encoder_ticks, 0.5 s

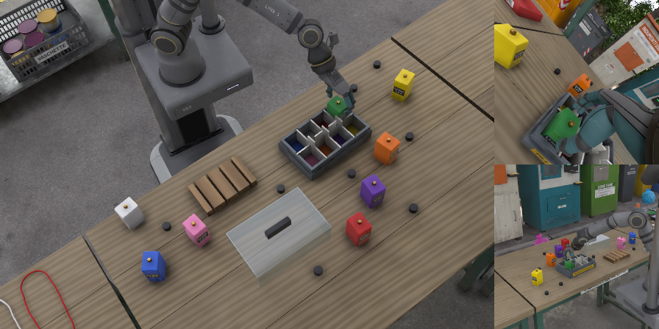R joints -50 22 -8 99 -33 31 56, 464 310 93, 0 -2 -100, 98 19 0, 58, tips 13 4 104, 20 74 105, 5 75 106. Torso joints 522. Base. Camera 1204 -217 1285, -50 16 -85, 46 88 -10
1484,2297,1957,3180,1670,2402,2689,58,13,4,104,20,74,105,5,75,106,522,0,0,2048

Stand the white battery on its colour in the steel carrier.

1674,2144,1969,3324,1822,2334,2387,58,13,4,104,20,74,105,5,75,106,522,0,0,2048
